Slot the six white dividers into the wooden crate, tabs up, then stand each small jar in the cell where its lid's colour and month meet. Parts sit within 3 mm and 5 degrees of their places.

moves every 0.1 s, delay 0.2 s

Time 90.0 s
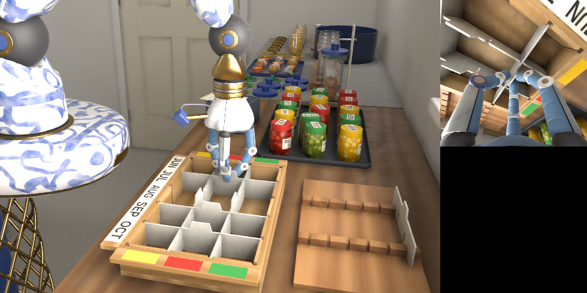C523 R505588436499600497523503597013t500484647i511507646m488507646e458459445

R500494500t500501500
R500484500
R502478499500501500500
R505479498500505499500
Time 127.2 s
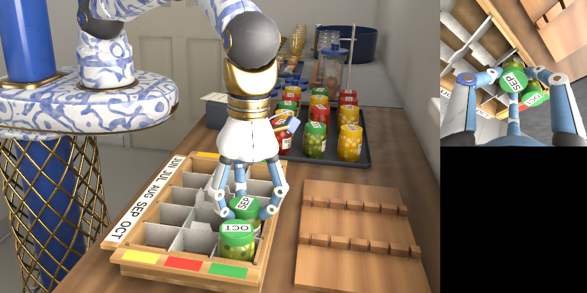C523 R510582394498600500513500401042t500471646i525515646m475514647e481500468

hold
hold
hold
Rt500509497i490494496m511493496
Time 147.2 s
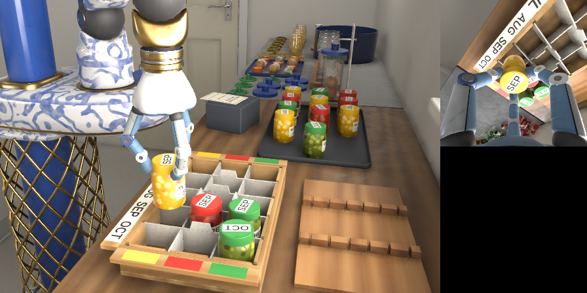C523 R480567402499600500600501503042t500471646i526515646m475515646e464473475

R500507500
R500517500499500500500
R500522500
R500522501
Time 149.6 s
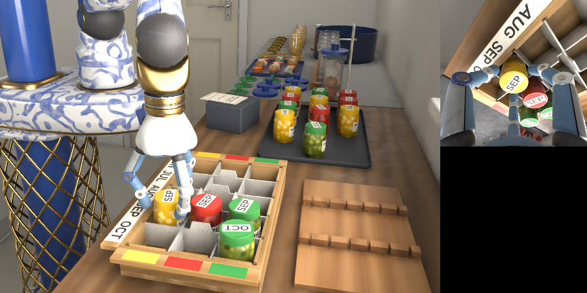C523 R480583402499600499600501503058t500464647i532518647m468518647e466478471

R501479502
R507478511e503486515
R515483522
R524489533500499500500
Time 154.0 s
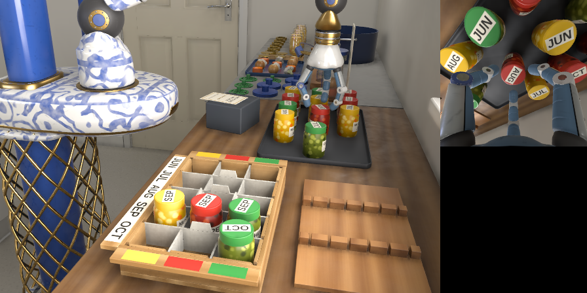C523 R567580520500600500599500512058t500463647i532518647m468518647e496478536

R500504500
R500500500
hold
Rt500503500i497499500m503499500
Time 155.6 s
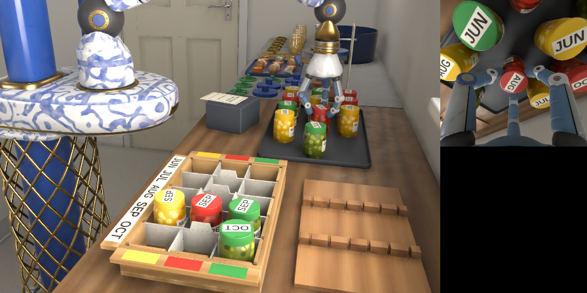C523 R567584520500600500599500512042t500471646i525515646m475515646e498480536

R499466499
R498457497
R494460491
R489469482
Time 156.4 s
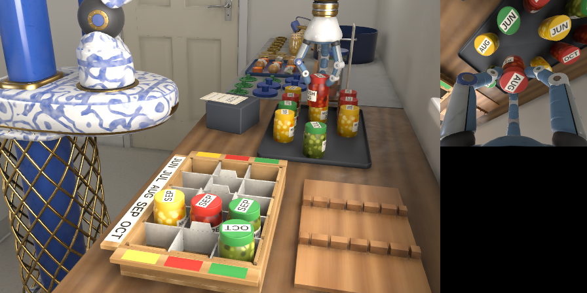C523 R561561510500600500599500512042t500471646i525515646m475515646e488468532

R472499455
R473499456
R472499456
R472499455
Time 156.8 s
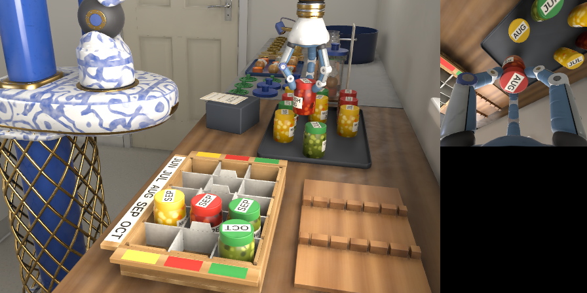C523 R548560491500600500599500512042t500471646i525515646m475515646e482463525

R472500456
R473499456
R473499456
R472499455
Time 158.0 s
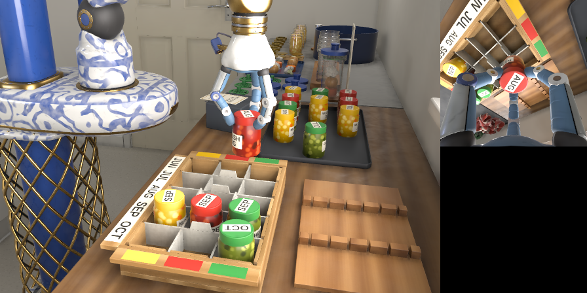C523 R511560433499600500599501513042t500471646i525515646m475515646e473463498

R477505464
R483508473
R491513486
R497516495
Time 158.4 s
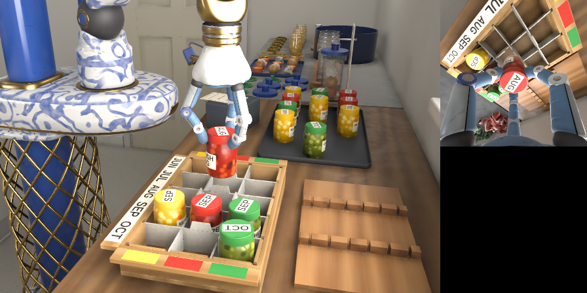C523 R500562416499600500599501512042t500471646i525515646m475515646e471468487

R500510500
hold
hold
hold
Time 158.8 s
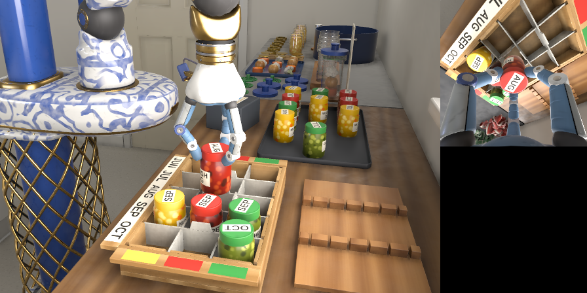C523 R498567413499600500599501512042t500471646i525515646m475515646e472471483

hold
R500499500
R500504500
R500512500500500499500
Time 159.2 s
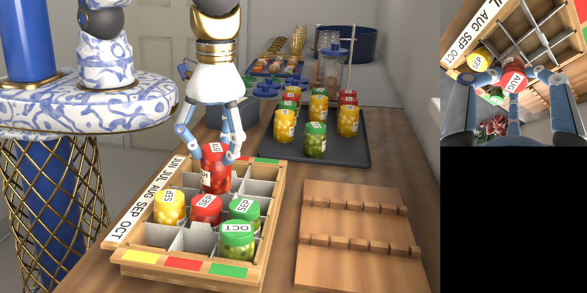C523 R498567413499600500599501512042t500471646i525515646m475515646e472471483

R500519500
R500522500
R500523500
R500521499
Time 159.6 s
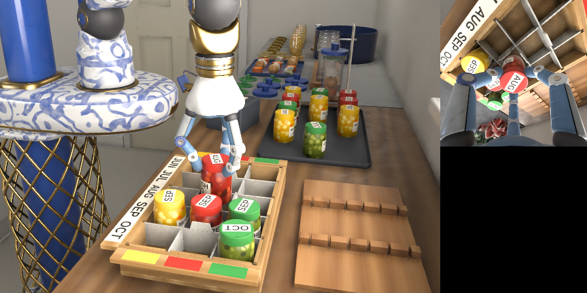C523 R499573413500600500599500512042t500471646i525515646m475515646e472473482

R500517500
R500510500
R500505501
hold
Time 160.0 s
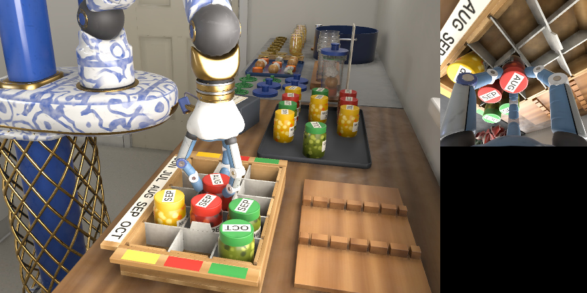C523 R499582413500600500599500512042t500471646i525515646m475515646e474477479

hold
hold
hold
hold
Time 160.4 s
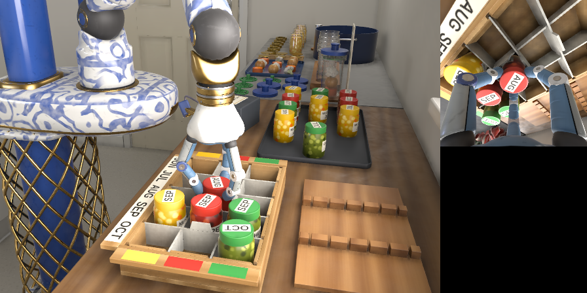C523 R499583413500600500599500512042t500471646i525515646m475515646e474477478

hold
hold
Rt500508497i490493496m511494496
Rt500501500i499500500m501500500
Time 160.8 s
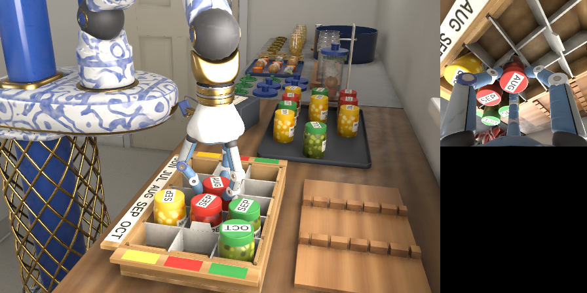C523 R499583413500600500599500512042t500471646i525515646m475515646e474477478

Rt500499500i501500500m499500500
Rt500499500i501501500m499501500
Rt500498500i501501500m499501500
Rt500498500i502501500m498501500
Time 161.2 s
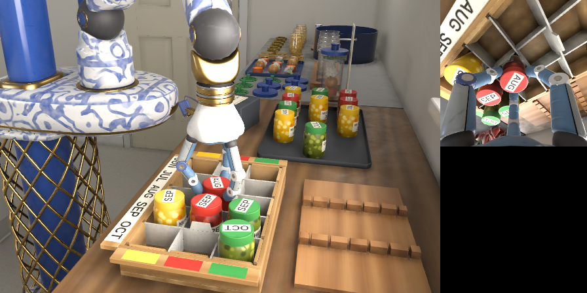C523 R499583413500600500599500512046t500469647i527516647m473516647e474477478

Rt500495500i505502500m495502500
Rt500495500
Rm497501500
hold
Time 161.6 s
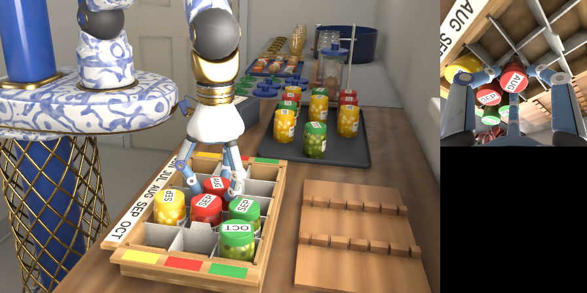C523 R499583413500600500599500512054t500465647i530517647m470518647e474477479

R500495501
R500485501
R502479506
R507480516500502500500
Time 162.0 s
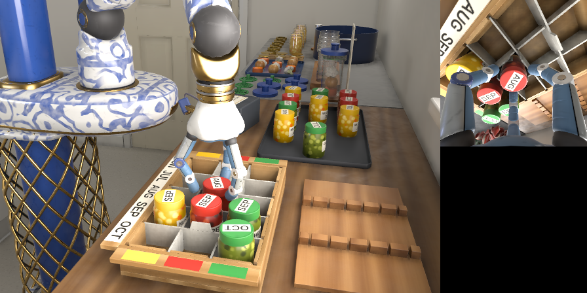C523 R499581414500600500599500513058t500463647i532518647m468518647e474477479

R512486529501503500500e504485523
R518492541501504500500
R521496548500504500500
R521498550500504500500
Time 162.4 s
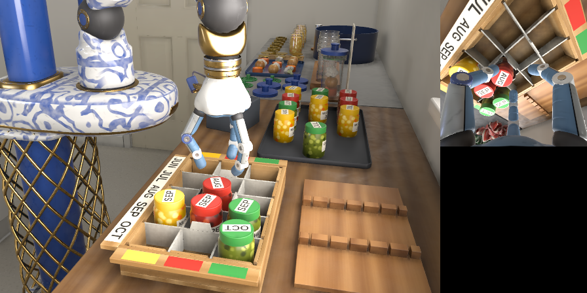C523 R503574423500600500600500509058t500463647i532518647m468518647e474471486

R522499550501505500500
R522500550501505501500
R522500550500505501500
R521500550500504500500
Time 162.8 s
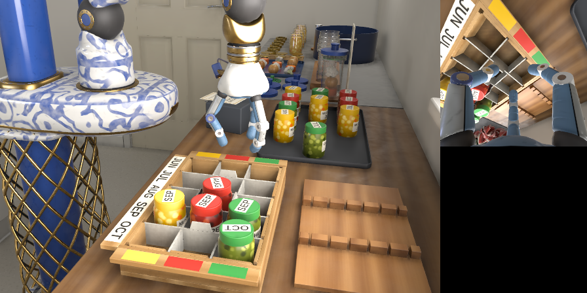C523 R513573445500600500600500502058t500463647i532518647m468518647e476464499

R522500550501504500500
R522500550501505500500e505497528
R522500550501505500500e505498529
R521499550500504500500
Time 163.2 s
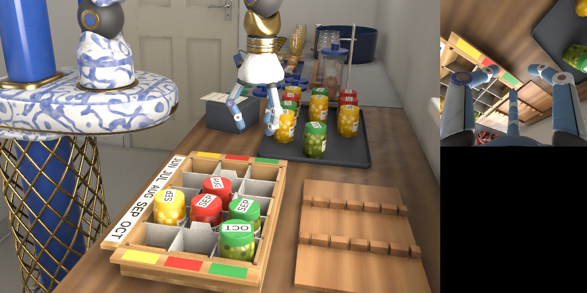C523 R522573467500600500600500495058t500463647i532518647m468518647e477461512

R521500550500504500500
R521500550501505500500
R522500549501505500500
R521501548500504500500
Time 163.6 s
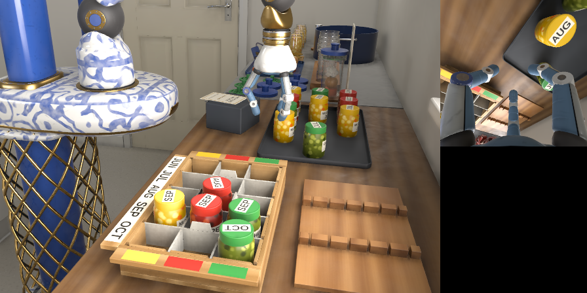C523 R532573489500600499599500488058t500463647i532518647m468518647e479460524

R517502541500503500500
R512503529501502500500
R507503515501502500500
R503501505
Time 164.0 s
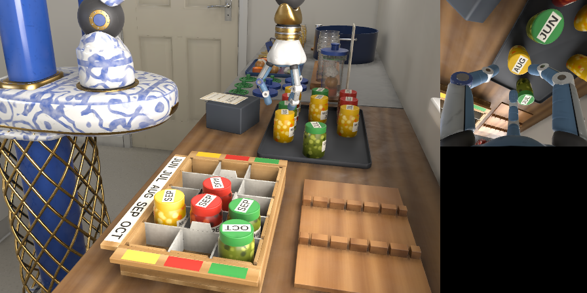C523 R541574508499600499598501482058t500463647i532518647m468518647e481461534

hold
hold
R500500500
R500503500
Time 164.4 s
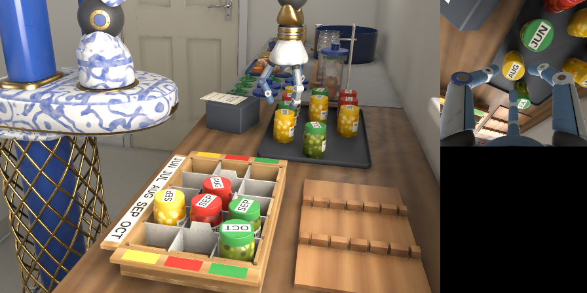C523 R542574510499600500598501481058t500463647i532518647m468518647e482462535

R500509500
R500514499
R500517499
R500516500
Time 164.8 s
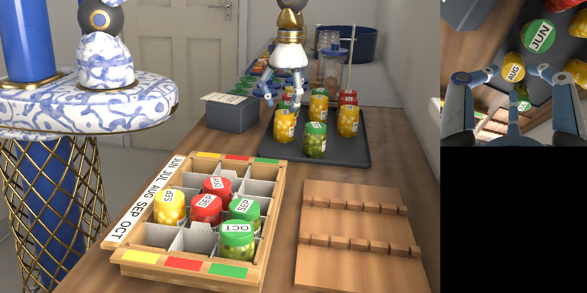C523 R542577510499600500598501481058t500463647i532518647m468518647e483463535

R500514500
R500510500
hold
hold
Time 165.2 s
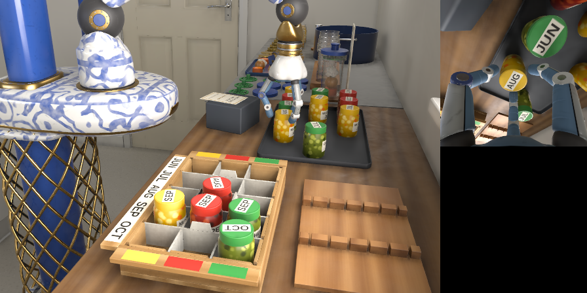C523 R542584510499600500598501481058t500463647i532518647m468518647e486466535

hold
Rt500505500i495497500m505498500
hold
Rt500505500i495497500m505498500
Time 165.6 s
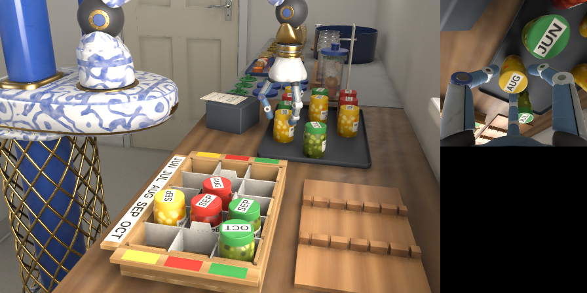C523 R542585510499600500598501481058t500463647i532518647m468518647e487467535

Rt500505500i495497500m505497500
Rt500501500i495497500m504497500
Ri499500500m505497500
Rt500507498i492495497m507496497
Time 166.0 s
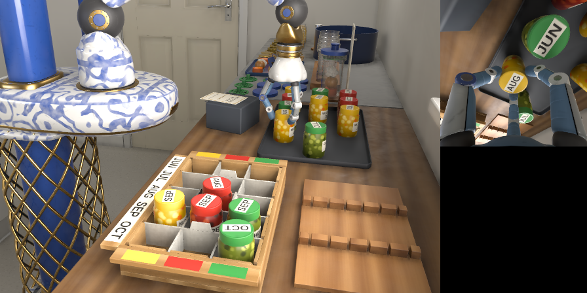C523 R542584510499600500598501481046t500469647i527515647m474515647e487467535

Rt500515495i484491493m515492493
Rt500520493i477487489m520489490
Rt500518493m520488490
R500494500
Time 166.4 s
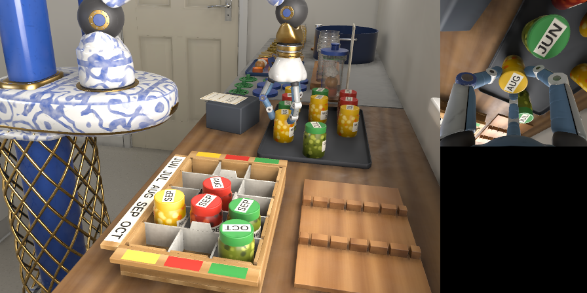C523 R542585510499600500598501481043t500470647i526514647m475515646e487467535

R500484500i479487490
R499472500
R499460499e481484504
R496457494500499500500e480483501
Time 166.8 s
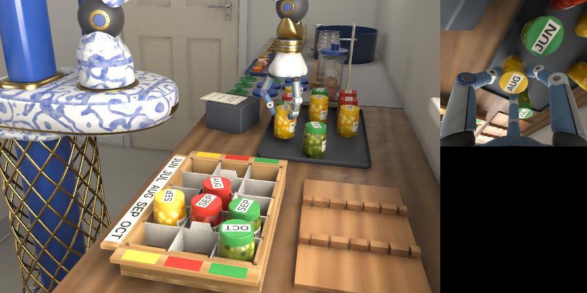C523 R542580510499600500598501481042t500470646i525514647m475515646e485465535

R492464487
R485474475500498500500
R478483464
R474490457500498500500
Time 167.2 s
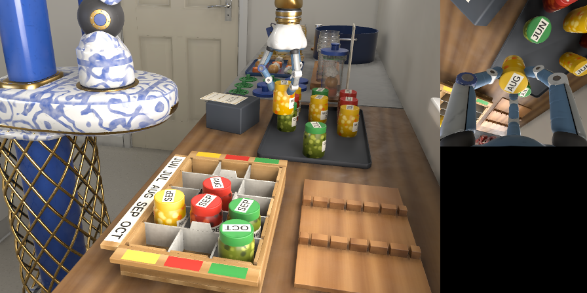C523 R539564506500600500598500482042t500470646i526514647m475515646e477458534

R472496454500498501500
R472499453500498501500
R472499453499498500500
R471500454499498500500
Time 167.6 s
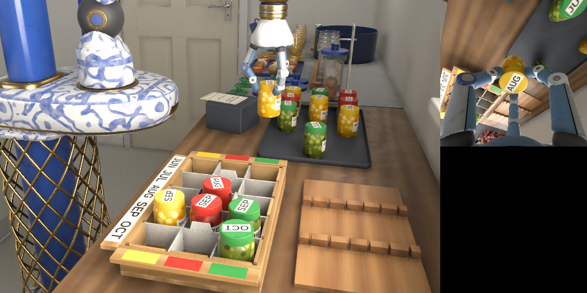C523 R528560487500600500599500485042t500470646i526514647m475515646e471454527

R471500453500498500500
R472499453500498500500
R471499453499498501500e500503482
R471499453499498501500e502505482
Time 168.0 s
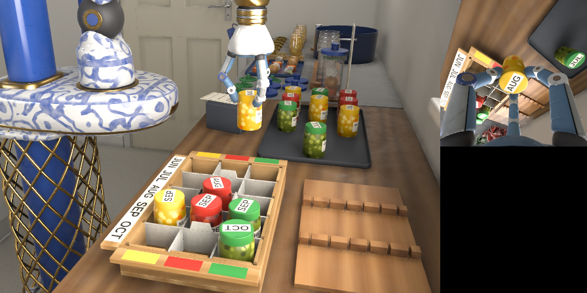C523 R515560467500600500599500488042t500470646i525514647m475515646e468453518

R472499453499498500500
R471499453499498500500
R471499453499498500500
R471499453499498500500
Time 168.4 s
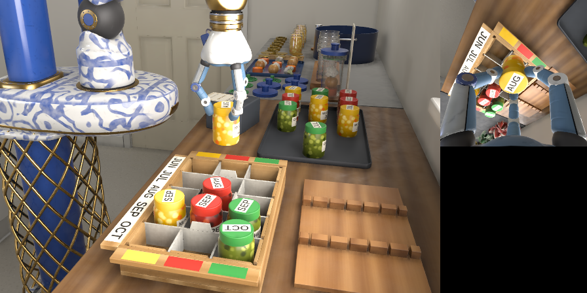C523 R502560446500600500600500492042t500470646i526514647m475515646e468455509

R471500453500498500500
R474503457500498500500
R479507465499498500500
R486511477
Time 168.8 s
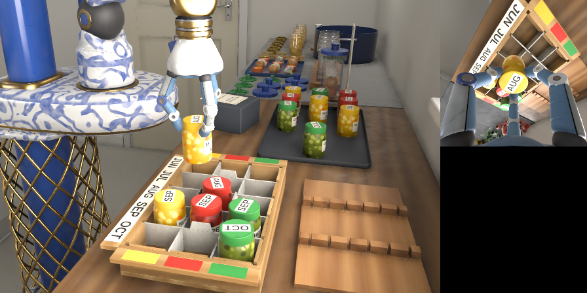C523 R489561425500600501600500495042t500470646i525514647m475515646e467459496

R493515490
R499513497
R500506500
hold
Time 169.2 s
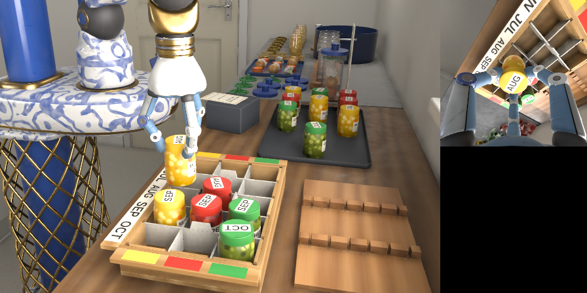C523 R483566417500600500600500496042t500470646i525514647m475515646e467464487

hold
hold
R501508500500499500500
R501517500
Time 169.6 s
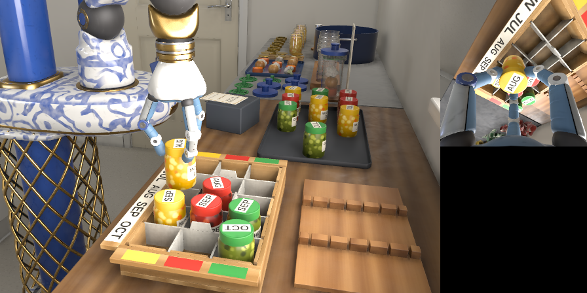C523 R483567417500600500600500496042t500470646i526514647m475515646e467465487

R500522500
R499523500e508511493
R500521501
R500519501
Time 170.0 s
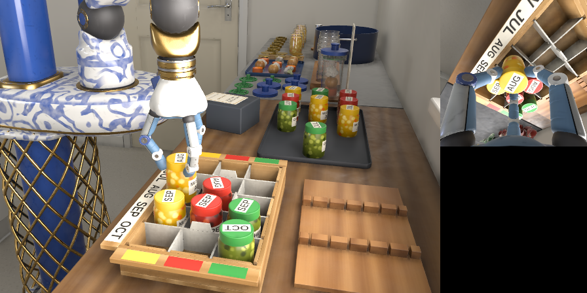C523 R484575417500600500600500497042t500471646i526514647m475515646e469467485

R500513500
R500508500
R500503500
hold
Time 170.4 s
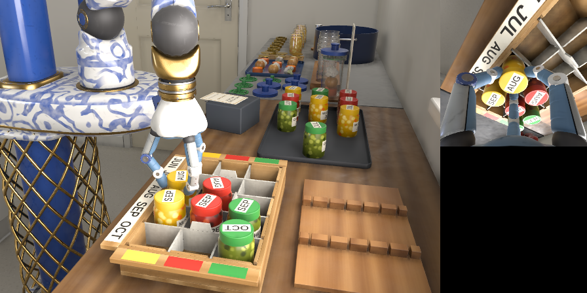C523 R484583417500600500600500497042t500471646i526514647m475515646e471471482

hold
Rt500513496i484490493m515490494
Rt500504499i494496498m505497498
Rt500499500i501500500m499500500
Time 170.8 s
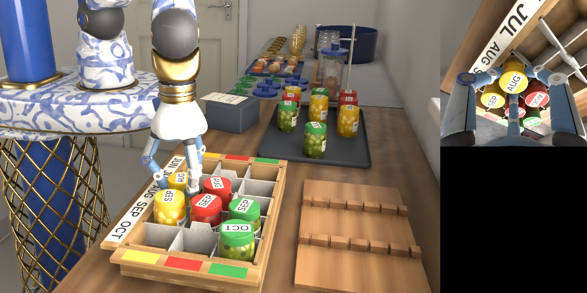C523 R484583417500600500600500497042t500470646i526514647m475515646e471472482

Rt500499500i501501500m499501500
Rt500499500i501501500m499501500
Rt500498500i502501500m499501500
R500500500t500495500i505503500m495503500
